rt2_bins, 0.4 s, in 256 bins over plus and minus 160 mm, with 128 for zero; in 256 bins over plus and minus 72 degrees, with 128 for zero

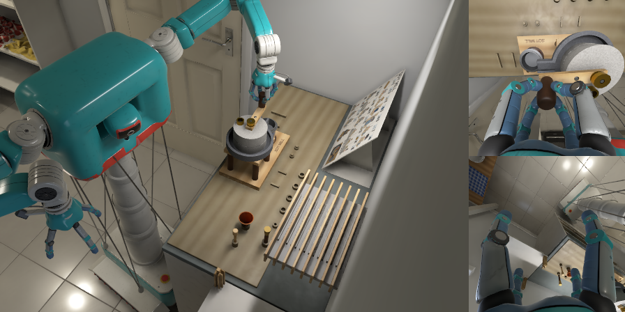R 328 -360 372, 0 0 -100, 0 100 0, 126, tips 0 -73 123, 72 0 123, 0 72 123, -72 0 123. L 357 412 295, -1 0 -100, 80 -60 0, 23, tips 0 18 123, 18 0 122, 0 -19 123, -18 0 123. Base. Camera 952 -543 1279, -39 52 -76, 79 61 1

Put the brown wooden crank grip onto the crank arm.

0 128 128 128 128 128 128 0 128 128 128 128 128 128 128 128 128 128 128 128 127 126 128 128 128 45 239 128 125 126 124 127 125 128 133 124 133 127 125 128 128 128
